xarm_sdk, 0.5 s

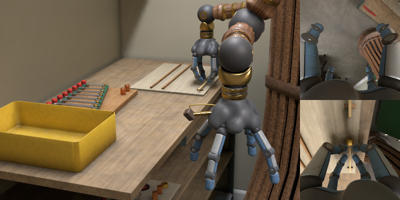R -32 -560 41, 0 0 -100, 6 100 0, 31, tips 0 -25 179, 25 0 179, 0 25 179, -25 0 179. L 476 328 105, 0 0 -100, 44 -90 0, 195, tips 0 110 179, 110 0 179, 0 -110 179, -110 0 179. Base. Camera 1157 1236 653, -43 -85 -32, -89 46 -2
right.set_servo_cartesian([-31.8, -560.0, 40.8, 179.9, -0.1, 176.5])
right.set_gripper_position(133)
right.move_thumb(0.0, -25.1, 178.9)
right.move_index(24.7, 0.3, 178.8)
right.move_middle(0.2, 25.1, 178.6)
right.move_ring(-25.0, 0.1, 178.7)
left.set_servo_cartesian([476.4, 328.0, 105.1, 180.0, 0.3, 26.2])
left.set_gripper_position(850)
left.move_thumb(0.0, 109.7, 178.8)
left.move_index(109.8, 0.0, 178.8)
left.move_middle(0.0, -109.8, 178.8)
left.move_ring(-109.8, 0.0, 178.8)
base.move(0.0, 0.0, 0.0)

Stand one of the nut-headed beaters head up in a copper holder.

right.set_servo_cartesian([-31.1, -559.5, 31.0, 180.0, -0.1, 176.5])
right.set_gripper_position(134)
right.move_thumb(0.0, -25.3, 179.0)
right.move_index(24.6, 0.3, 178.1)
right.move_middle(0.4, 24.7, 178.5)
right.move_ring(-25.1, 0.1, 178.7)
left.set_servo_cartesian([476.3, 328.1, 105.0, 180.0, 0.3, 26.2])
base.move(0.0, -0.1, 0.0)
